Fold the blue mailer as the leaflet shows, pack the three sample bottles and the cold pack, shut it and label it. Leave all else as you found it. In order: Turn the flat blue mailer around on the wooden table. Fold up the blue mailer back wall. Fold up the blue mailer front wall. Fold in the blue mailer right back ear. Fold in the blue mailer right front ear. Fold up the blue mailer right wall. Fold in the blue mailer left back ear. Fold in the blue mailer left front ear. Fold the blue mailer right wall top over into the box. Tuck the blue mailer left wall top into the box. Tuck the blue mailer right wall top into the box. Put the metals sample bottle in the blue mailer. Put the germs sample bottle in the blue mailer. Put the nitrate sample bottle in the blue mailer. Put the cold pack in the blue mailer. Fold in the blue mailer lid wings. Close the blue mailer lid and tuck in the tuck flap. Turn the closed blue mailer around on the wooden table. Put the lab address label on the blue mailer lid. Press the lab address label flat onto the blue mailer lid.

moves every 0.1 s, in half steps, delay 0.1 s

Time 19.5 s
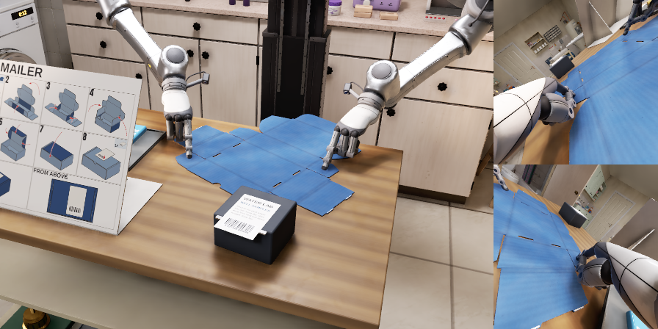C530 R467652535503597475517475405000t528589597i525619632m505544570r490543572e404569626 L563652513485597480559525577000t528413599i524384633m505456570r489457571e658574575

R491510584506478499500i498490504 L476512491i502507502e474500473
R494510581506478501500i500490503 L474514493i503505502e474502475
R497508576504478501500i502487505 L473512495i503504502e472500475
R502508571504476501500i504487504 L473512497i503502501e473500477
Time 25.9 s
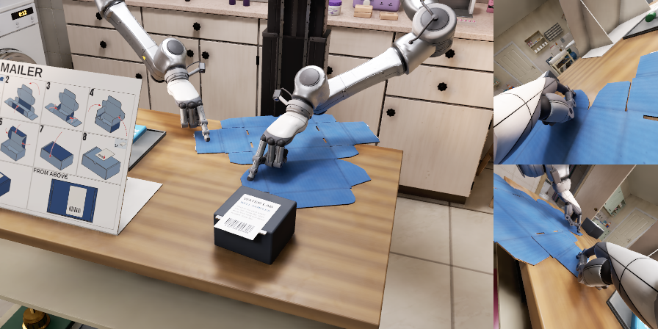C530 R473653554510597477541476412000t528589596i529622631m505544569r490543572e399565633 L518652503485597479556525579000t528412597i526383633m505456570r489457571e620583556

R520506547504478501500 L468512531505512497500i500512503
R519508541504480501500 L475512530503512495500i500507503
R520508537504482501500 L481512528503512495500
R519506531504484501500 L485512526505510497500i502507503
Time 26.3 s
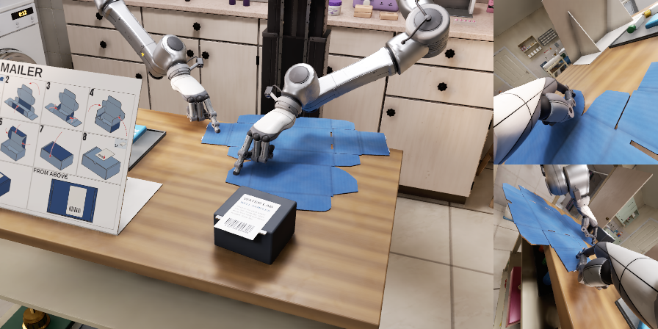C530 R477653563512597479553476419000t528589596i528623631m505544569r490543572e397565637 L512652508484597480562525575000t528411596i524382633m505456570r489457571e618584556

R512506518 L491510516i504507503
R506508509 Li505509503
L499510504i505510504
R503508504502496502500i502491504 Li505509503
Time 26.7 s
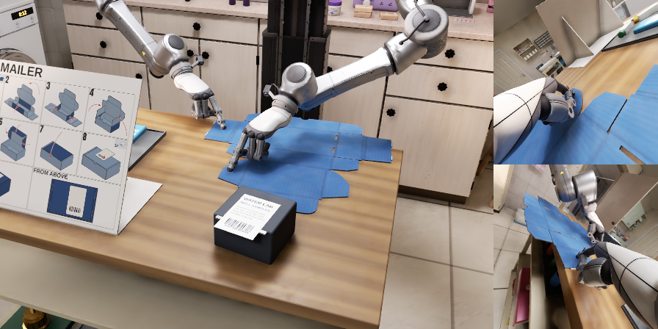C530 R479653566514597481557476421000t528589595i528622631m505544569r490543572e397565637 L511652510483597482564525573000t528411596i526380632m505456570r489457571e617584556

Li504507503
hold
R501508504 Li502507502
R501508506504500501500 Li500508503
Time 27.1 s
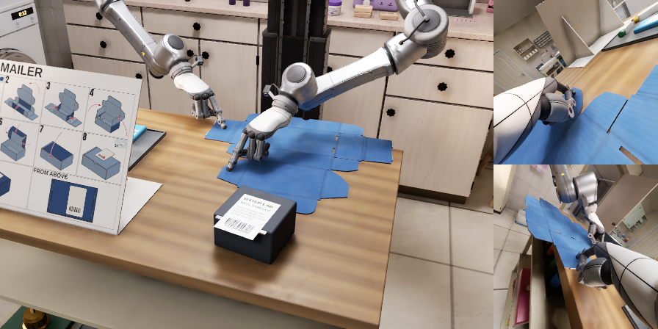C530 R479653566514597480558476422000t528589596i528621631m505544569r490543572e397565638 L511653511483597482564525573000t528411596i527380632m505456570r489457571e617584556

R506508511504502501500 L495508507503506495500i499506502
R510508518502506502500 L494508509503510495500i498506503
R511508522503508504500 L494510511504510497500
R510506520503506504500 L494510511502510498500
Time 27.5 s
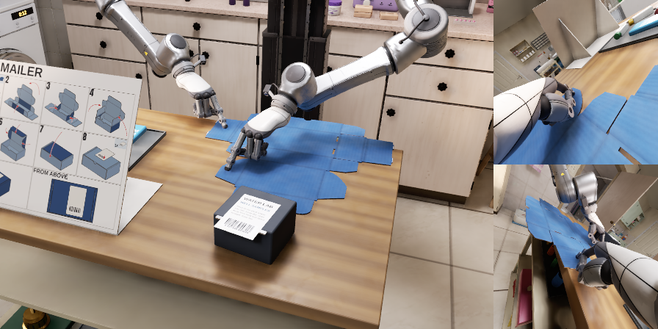C530 R481653569513597480554476419000t528589596i529622631m505544569r490543572e397566638 L509653512483597483567524570000t528411596i524379631m505456570r489457571e617583556

R507506515e503492485 Li502507503
R504508507502500502500 Li504507503
L501508504i505508503
Li506509503
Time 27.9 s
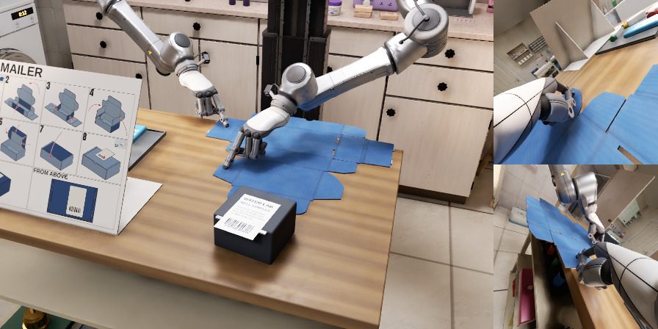C530 R481653570513597480552476418000t528589596i529622631m505544569r490543572e397565638 L509653512482597483569525568000t528411596i525379632m505456570r489457571e617583556

R501506504
R501496504e501484487 L499498504i504507503e492480491
R501480504e501468487 L499482506i502507503e494464493
R500466502e502458489 L501466504i498506503e495454495
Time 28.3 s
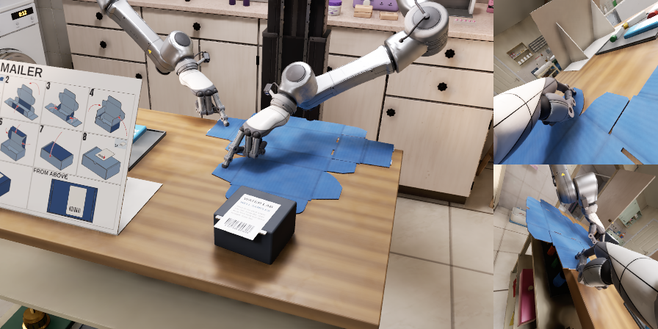C530 R481651570513597481553477418000t528588597i530617633m505544570r490543572e397562637 L509651513483597483569524568000t528411597i530383633m505456570r489457571e617580555

R502460502e503456493 L500458502i495505502e497454496
R502466502e501464496 L502466502i496503501e498462498
R500482500e502480498 L500484502i498501501e498478498
Re502494498 Le498494498
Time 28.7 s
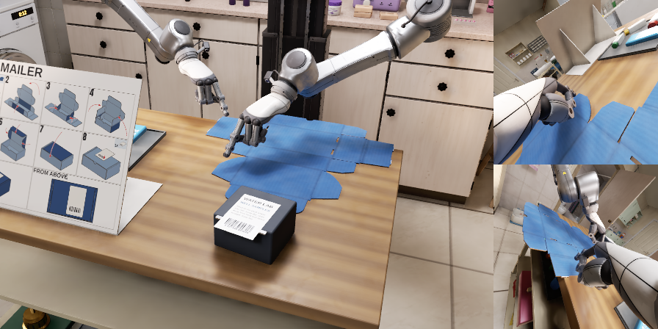C530 R481644570512597481553477418000t528588597i530617633m505544570r490543572e397555636 L509644513484597484569523568000t528412598i526383633m505456570r489457571e617572555

hold
hold
hold
Li500501501
Le503520516
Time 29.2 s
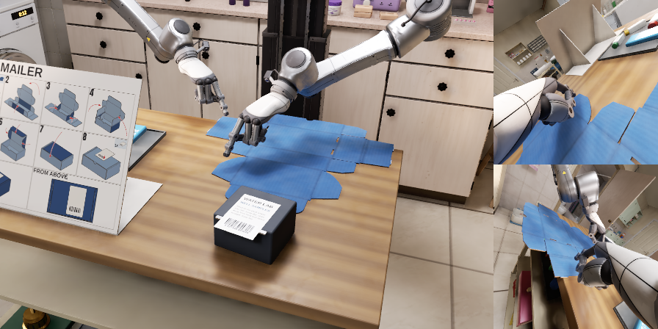C530 R481644570512597481553477418000t528588597i530617633m505544570r490543572e397555636 L509644513484597484569523568000t528411596i525384633m505456570r489457571e617572555

Le505550536
L500500502e502566551
Le497568556
Le490568559
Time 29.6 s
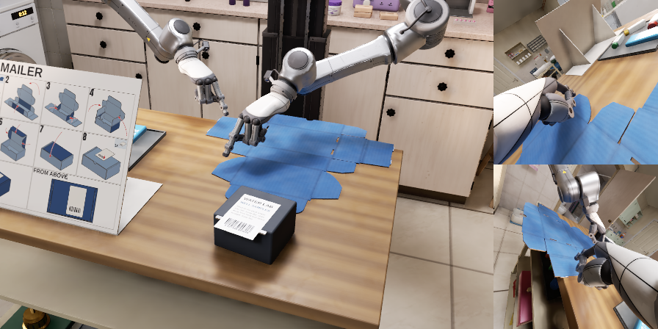C530 R481644570512597481553477418000t528588597i530617633m505544570r490543572e397554636 L509644513484597485570523568000t528411597i526383633m505456570r489457571e617584564

Le484570562
Le475568566
Le467564568
Le466552560
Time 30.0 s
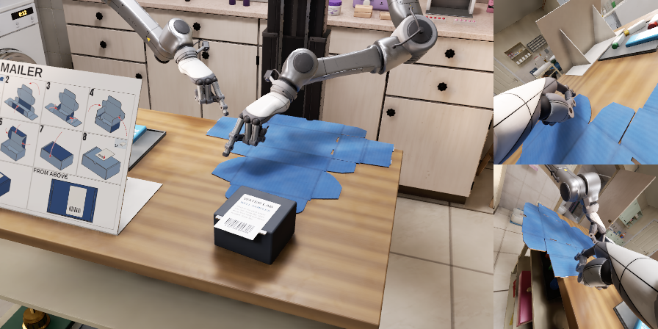C530 R481644570512597481553477418000t528588597i530617633m505544570r490543572e397554636 L509644513483597485570523568000t528411597i526383633m505456570r489457571e613598578

L502502502
R502502502 Le490508512
hold
hold
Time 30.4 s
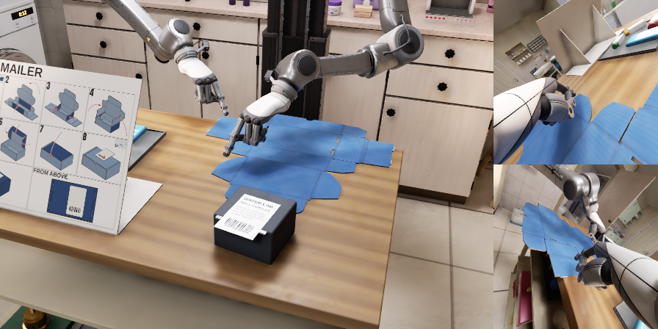C530 R481644570513597481553477418000t528588597i530617633m505544570r490543572e397555636 L509644513484597484569523568000t528411597i526383633m505456570r489457571e610602583

L500500502500500500500
Re499516516
Re499538543
Re504552558
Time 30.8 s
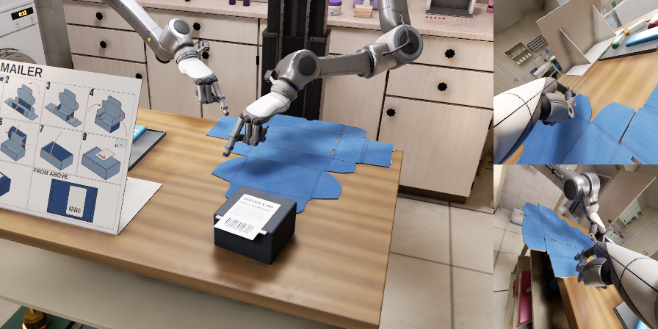C530 R481644570512597481553478418000t528588597i530617633m505544570r490543572e397558640 L509644513484597484569523568000t528411597i526383633m505456570r489457571e610602583

Re509556562 L500500502
Re513556561
Re518558559
Re522558559
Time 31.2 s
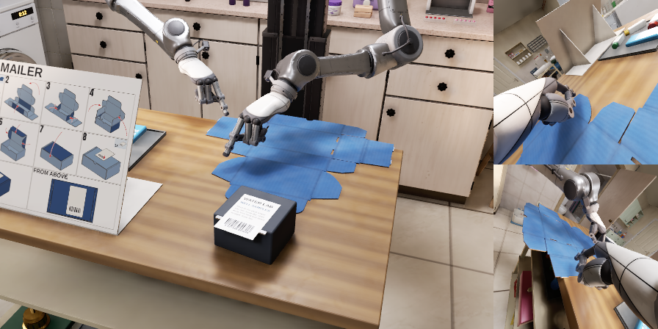C530 R481644570513598482553478418000t528588597i530617633m505544570r490543572e400570653 L509644513484597484569523568000t528411597i526383633m505456570r489457571e610602583

Re528560557
R500500502498502502500e535562558
Re542564557
Re550566555
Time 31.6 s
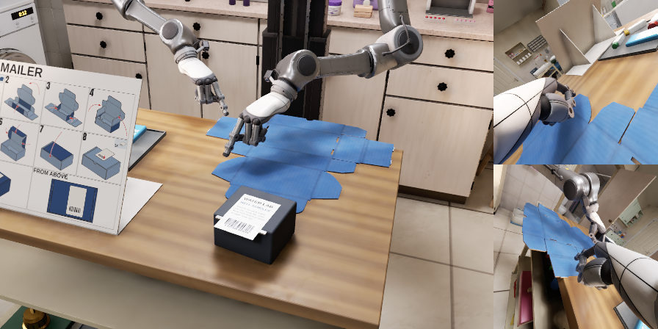C530 R481644570513598482553478418000t528588597i530617633m505544570r490543572e407583665 L509644513484597484569523568000t528411597i526383633m505456570r489457571e610602583

Re558570555
Re565566550
Re545542531
hold
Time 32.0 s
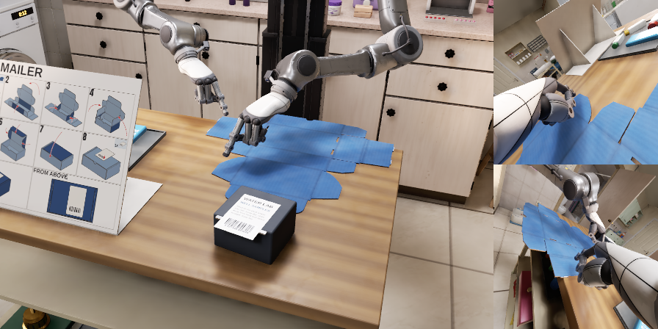C530 R481644570513597482553478418000t528588597i530617633m505544570r490543572e418595675 L509644513484597484569523568000t528411597i526383633m505456570r489457571e610602583

hold
hold
hold
L530502539500496500500
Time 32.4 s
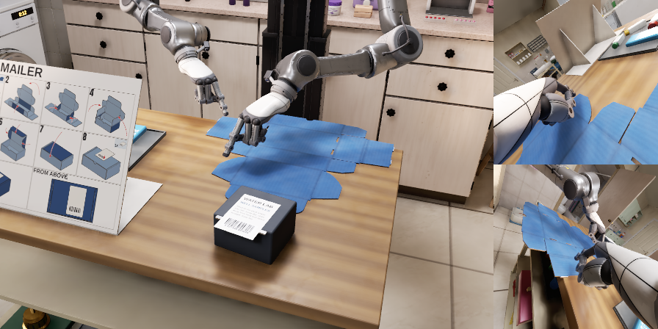C530 R481644570512598481553478418000t528588597i530617633m505544570r490543572e418595675 L509644513484597484569523568000t528411597i526383633m505456570r489457571e610602583

L558504574500492500500
L567504588498492500500
L567504586498492500500
R500502500 L567506586500490500500
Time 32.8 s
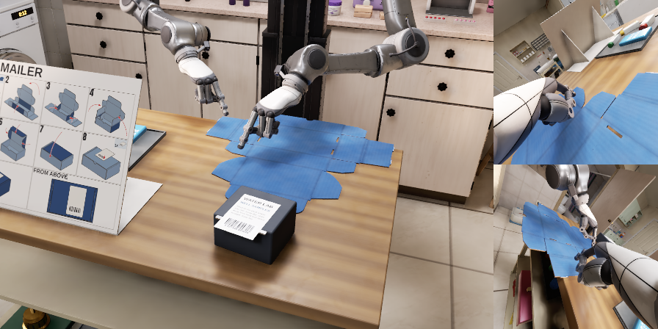C530 R482644570512598481553478418000t528588597i530617633m505544570r490543572e418595675 L520644528484597483566524572000t528411597i526383633m505456570r489457571e623608600

R497504495498496500500 L567506586502490500500
R482510471488482509500 L567506586500492500500e559504586
R464514446475466517500 L567506586500492500500
R459514431472458520500 L566506584500492500500
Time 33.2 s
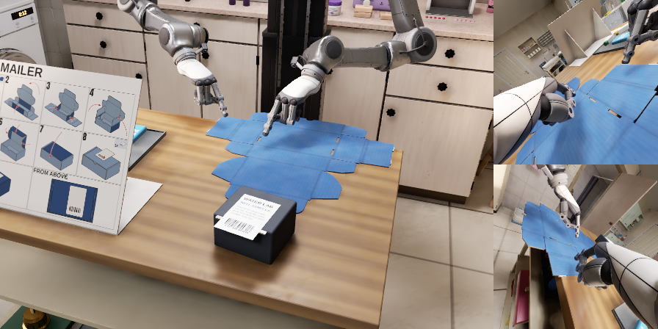C530 R479645566510597476561475425000t528588597i530617633m505544570r490543572e413590668 L535645546485597481561524576000t528411597i526383633m505456570r489457571e636610620

R460512427472456520500 L566506584500490498500
R464508424470456521500 L567506586500490498500
R466504423470456521500 L562506581500492500500e545474597
R470502423470458521500 L539504551
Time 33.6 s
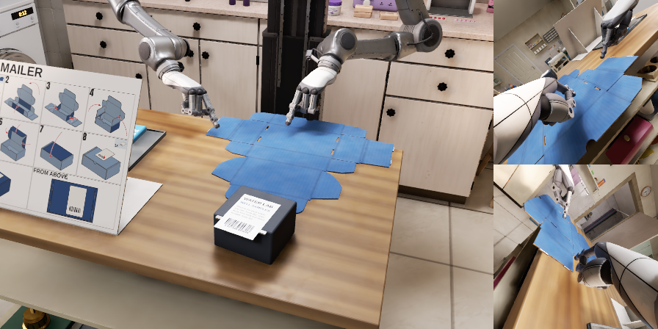C530 R470647548506590457586474456000t528588597i530617633m505544570r490543572e403572645 L550645564486597480555524580000t528411597i526383633m505456570r489457571e646606643

R472500422472458520500 L514504518
R477498421472458520500
R479492421472458522500
R487488425472456522500
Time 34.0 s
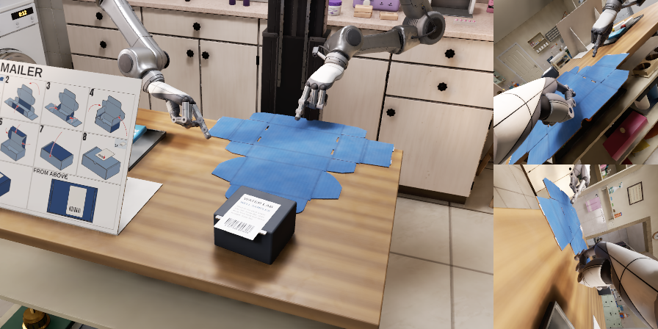C530 R464646530509579439598482491000t528588597i530617633m505544570r490543572e406551616 L553646568487597480554524580000t528411597i526383633m505456570r489457571e647605645

R492486432473460520500 L501500504
R498492460484476511500
R500500488495492505500
R500502502
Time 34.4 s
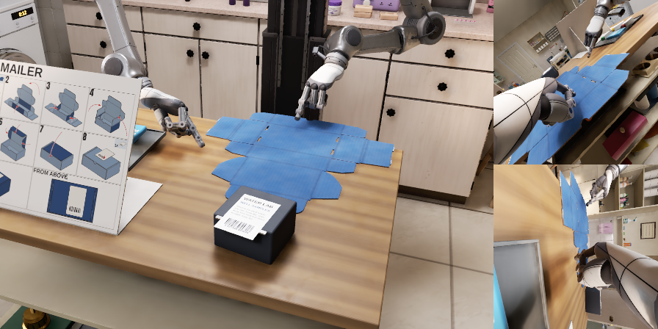C530 R463644518516570431598494516000t528588597i530617633m505544570r490543572e413547605 L553646568487597480554524580000t528411597i526383633m505456570r489457571e647605645

R501500504500500500500
hold
hold
hold
hold
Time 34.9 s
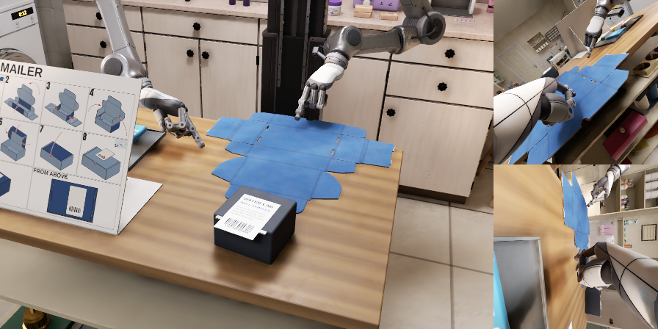C530 R463644518516570431598494517000t528588597i530617633m505544570r490543572e413547605 L553646568487597480554524580000t528411597i526383633m505456570r489457571e647605645

Ri498508496
Ri496507497
Ri497506497
Ri498507496
Ri500506497
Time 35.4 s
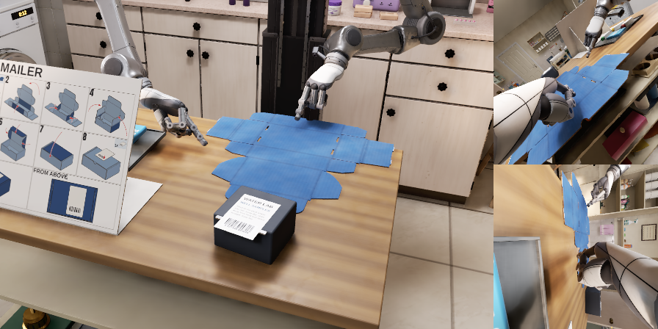C530 R463644518516570431598494517000t528589596i526624630m505544569r490543572e413547605 L553646568487597480554524580000t528411597i526383633m505456570r489457571e647605645

hold
Ri500506497
Ri500506496
Ri500506496
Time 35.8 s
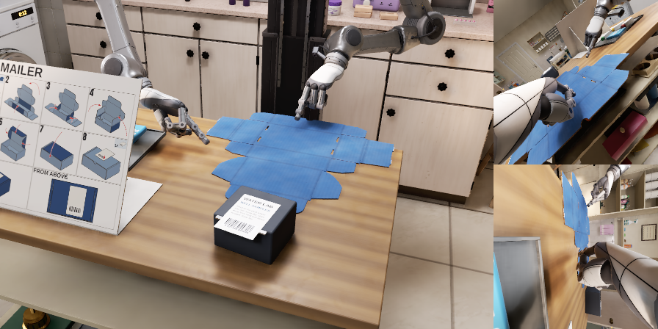C530 R463644518516570431598494517000t529590595i526632626m505544569r490543572e413547606 L553646568487597480554524580000t528411597i526383633m505456570r489457571e647605645

Ri501506496
Ri501507495
Ri501505496
Ri500505496 L500502502
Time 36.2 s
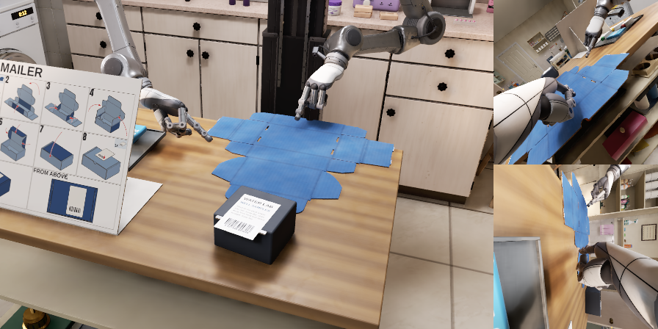C530 R463644518516570431598494517000t529590595i528640620m505544569r490543572e413547606 L553646568487597480554524580000t528411597i526383633m505456570r489457571e647605645

R502506500i500505495 L500506502
R502512500i500505495 L501510504
R502514500i501506494 L501512504
R500514500i501508492 L498510502
